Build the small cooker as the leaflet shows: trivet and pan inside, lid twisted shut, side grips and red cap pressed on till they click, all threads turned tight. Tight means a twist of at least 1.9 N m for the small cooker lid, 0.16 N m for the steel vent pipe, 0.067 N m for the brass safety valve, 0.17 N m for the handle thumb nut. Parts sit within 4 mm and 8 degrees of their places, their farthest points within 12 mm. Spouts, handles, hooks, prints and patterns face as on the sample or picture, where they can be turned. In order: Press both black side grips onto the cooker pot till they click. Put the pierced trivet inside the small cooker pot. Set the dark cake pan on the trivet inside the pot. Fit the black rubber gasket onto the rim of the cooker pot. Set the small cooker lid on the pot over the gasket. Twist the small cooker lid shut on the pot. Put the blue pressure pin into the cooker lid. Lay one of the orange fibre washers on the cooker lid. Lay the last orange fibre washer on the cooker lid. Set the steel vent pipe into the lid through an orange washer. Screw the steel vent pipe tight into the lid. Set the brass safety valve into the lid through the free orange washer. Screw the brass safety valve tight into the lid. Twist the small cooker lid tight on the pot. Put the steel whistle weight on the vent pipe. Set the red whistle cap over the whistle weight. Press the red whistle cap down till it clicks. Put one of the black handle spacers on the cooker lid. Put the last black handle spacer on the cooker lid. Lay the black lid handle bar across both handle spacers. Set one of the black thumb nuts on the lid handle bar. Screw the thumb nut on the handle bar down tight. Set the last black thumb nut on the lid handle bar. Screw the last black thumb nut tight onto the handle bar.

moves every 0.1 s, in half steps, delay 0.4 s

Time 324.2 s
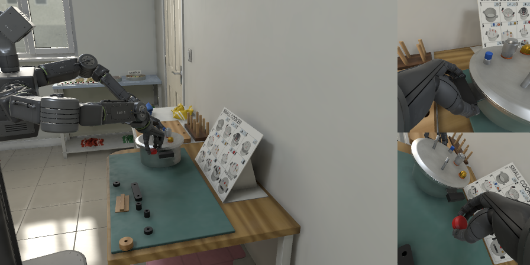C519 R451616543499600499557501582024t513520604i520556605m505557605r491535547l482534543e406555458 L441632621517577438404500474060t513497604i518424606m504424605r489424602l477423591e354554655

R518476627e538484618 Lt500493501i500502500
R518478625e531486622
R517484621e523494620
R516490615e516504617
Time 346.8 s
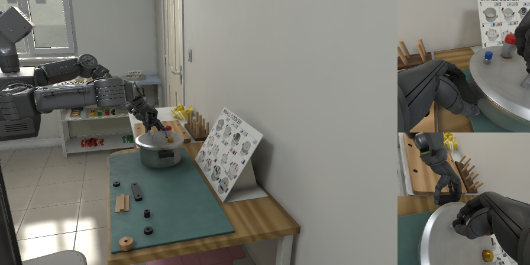C519 R437614598501600501558499582011t512528604i520551605m505554605r491535547l482535543e421555504 L441633621517577438404500474060t513497604i517424605m503424605r489424602l477423591e353554655

R499514498
R499514498 Li500503501
R499514498
R499514498
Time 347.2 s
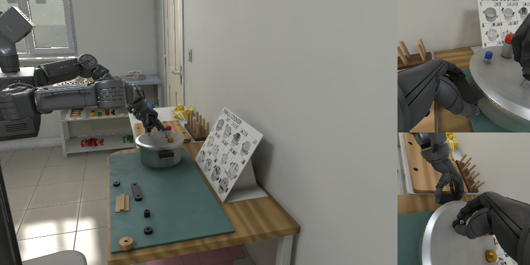C519 R437616598501600501557499582012t512528605i520551606m506554605r491536547l482535543e421557504 L441633621517577438404500474060t513497604i517424605m503424605r489424602l477423591e353554655

R499514498
R499512498t501506498i499496499m500497499e501504506
Rt500501500i500499500m500499500e500496502 Li501503500
Rt500499500i500501500m500501500
